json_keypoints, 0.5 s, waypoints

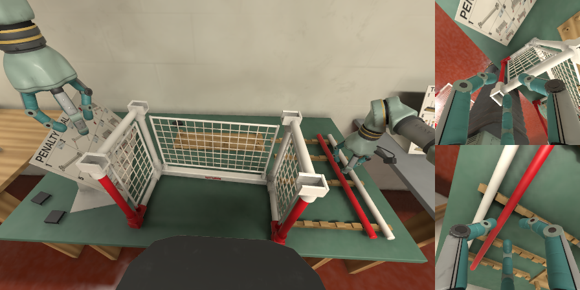R 569 -455 86, 0 0 -100, 0 100 0, 44, tips 0 -30 147, 26 15 146, -25 15 146. L 404 325 378, 0 0 -100, 99 -16 0, 44, tips 0 30 147, 26 -15 147, -26 -15 147. Base. Head 3 44. Camera 108 4 615, 72 4 -70, 5 -100 0
{"right": {"points": [568.9, -455.2, 205.9, 569.0, -487.4, 85.9, 568.8, -423.5, 85.8], "thumb": [0.0, -30.2, 146.6], "index": [26.0, 15.5, 146.2], "middle": [-25.4, 14.7, 146.3]}, "left": {"points": [404.3, 325.6, 498.0, 435.8, 320.3, 377.9, 372.2, 330.4, 378.0], "thumb": [0.0, 30.3, 146.5], "index": [26.1, -15.4, 146.8], "middle": [-25.9, -15.4, 146.8]}, "base": [0.0, 0.0, 0.000], "head": [0.053, 0.768]}

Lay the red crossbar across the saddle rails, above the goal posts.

{"right": {"points": [570.4, -457.3, 151.9, 570.5, -489.5, 31.9, 570.2, -425.3, 31.9], "thumb": [0.0, -30.3, 146.6], "index": [26.4, 15.8, 146.1], "middle": [-25.4, 14.9, 146.5]}, "left": {"points": [404.3, 325.7, 498.0, 435.7, 320.4, 377.9, 372.2, 330.5, 378.1], "thumb": [0.0, 30.6, 146.7], "index": [25.7, -15.5, 146.2], "middle": [-25.8, -15.4, 146.8]}}
